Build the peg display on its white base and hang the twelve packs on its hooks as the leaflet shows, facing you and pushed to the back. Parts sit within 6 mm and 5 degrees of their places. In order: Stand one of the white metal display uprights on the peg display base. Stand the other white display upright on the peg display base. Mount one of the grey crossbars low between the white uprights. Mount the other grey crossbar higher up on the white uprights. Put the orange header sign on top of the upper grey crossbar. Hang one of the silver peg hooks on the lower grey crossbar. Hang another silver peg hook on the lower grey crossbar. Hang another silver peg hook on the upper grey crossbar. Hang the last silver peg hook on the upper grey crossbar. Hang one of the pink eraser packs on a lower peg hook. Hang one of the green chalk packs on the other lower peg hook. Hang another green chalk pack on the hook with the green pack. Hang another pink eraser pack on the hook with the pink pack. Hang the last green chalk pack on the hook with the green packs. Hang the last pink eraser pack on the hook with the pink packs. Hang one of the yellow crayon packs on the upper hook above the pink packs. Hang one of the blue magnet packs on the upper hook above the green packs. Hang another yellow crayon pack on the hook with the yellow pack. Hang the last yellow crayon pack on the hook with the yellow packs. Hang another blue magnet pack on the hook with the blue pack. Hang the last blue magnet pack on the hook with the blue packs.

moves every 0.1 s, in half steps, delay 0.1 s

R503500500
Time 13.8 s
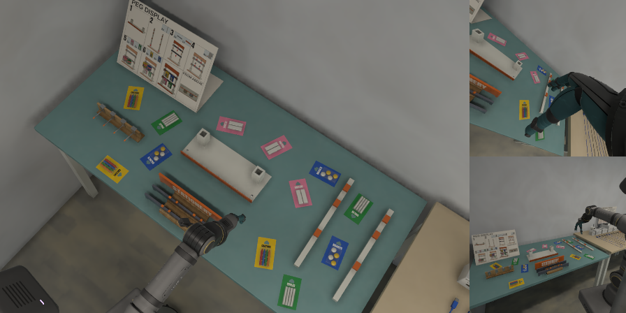C564 R506833352500600500574500567081t513490603i518589604m503590605e442806272

R503496500
R503486500e500486500
R501470499e500470500
R501454499e500454500
R501440499e501446501
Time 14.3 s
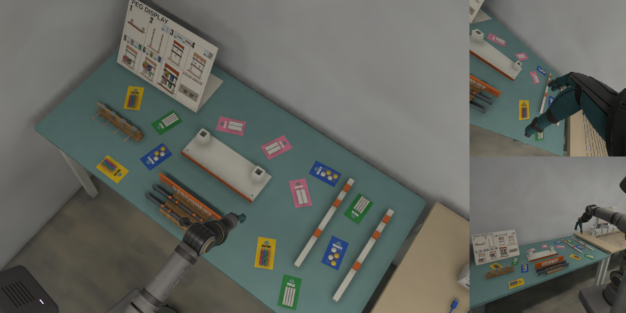C564 R506831352500600500574500567081t513490603i518589604m503590605e442804273

R501434501e503444503
R501434501e501444501
R503440500e501444501
R501442499e500444500
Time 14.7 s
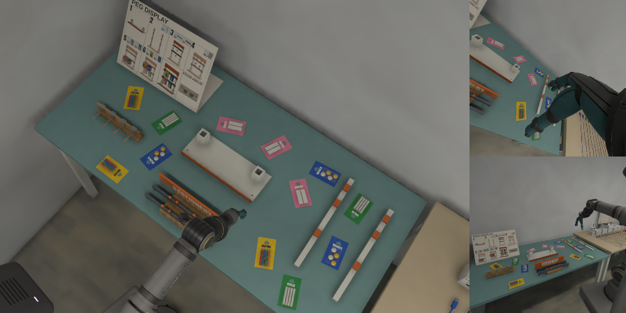C564 R506821352500600500574500567081t513490603i518589604m503590605e442796273

R501444499e500444500
R501444499e500444500
R503444500e500444500
R503444500e500444500
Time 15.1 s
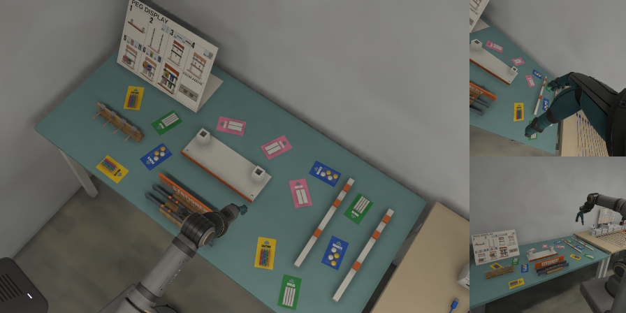C564 R506812352500600500574500567081t513490603i518589604m503590605e442787273

R503444500e500444500
R503444500e500444500
R501446499e500444500
R501452499e499444499
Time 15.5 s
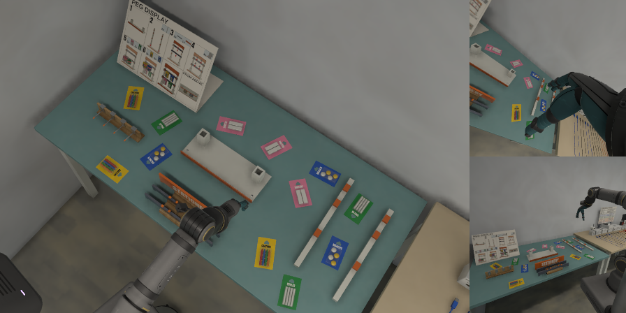C564 R506804352500600500574500567081t513490603i518589604m503590605e442778273

R500464500e497448497
R501478501
hold
hold
